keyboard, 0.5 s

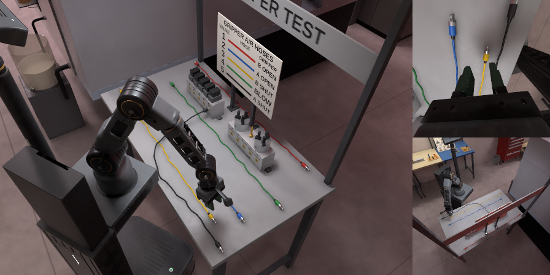R 21 1118 676, 14 98 -10, -65 1 -76, 32. Base. Camera 1227, 0 75 67, 100 0 0

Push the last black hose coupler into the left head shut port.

> d17 f33 s96 e12
